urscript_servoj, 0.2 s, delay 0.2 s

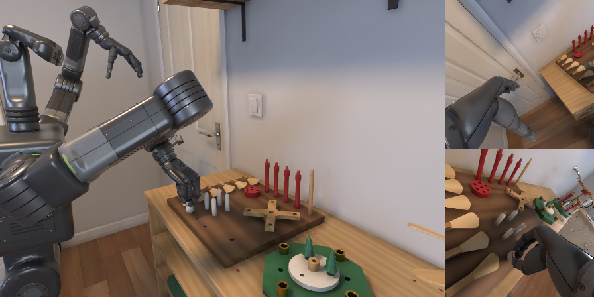R joints 122 13 -115 116 92 -97 155, 394 -85 63, -1 0 -100, 51 -86 0, 13, tips 15 30 125, 24 58 126, 6 58 126, -10 40 66, -21 39 59. L joints 151 57 -79 95 104 -116 42, 330 306 452, 0 0 -100, -100 0 0, 96, tips 15 12 123, 21 -106 124, 4 -106 125, -13 -107 122, -28 -104 102. Torso joints 248. Base. Camera 113 -785 437, 49 83 -27, 86 -52 -4
servoj([2.1361, 0.2245, -2.0041, 2.0290, 1.6135, -1.6855, 2.7078]) # right
rq_move(221) # right
set_thumb([0.015, 0.030, 0.125]) # right
set_index([0.024, 0.058, 0.126]) # right
set_middle([0.006, 0.058, 0.126]) # right
set_ring([-0.010, 0.040, 0.066]) # right
set_little([-0.021, 0.039, 0.059]) # right
servoj([2.6413, 0.9924, -1.3837, 1.6554, 1.8229, -2.0214, 0.7415]) # left
rq_move(0) # left
set_thumb([0.015, 0.012, 0.123]) # left
set_index([0.021, -0.106, 0.124]) # left
set_middle([0.004, -0.106, 0.125]) # left
set_ring([-0.013, -0.107, 0.122]) # left
set_little([-0.028, -0.104, 0.102]) # left
set_torso([0.248])
set_base([0.000, 0.000, 0.0000])

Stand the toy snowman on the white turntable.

rq_move(255) # right
set_thumb([0.016, 0.038, 0.122]) # right
set_index([0.023, 0.055, 0.124]) # right
set_middle([0.006, 0.056, 0.124]) # right
set_ring([-0.010, 0.040, 0.063]) # right
set_little([-0.021, 0.039, 0.057]) # right
set_base([0.000, 0.000, 0.0002])
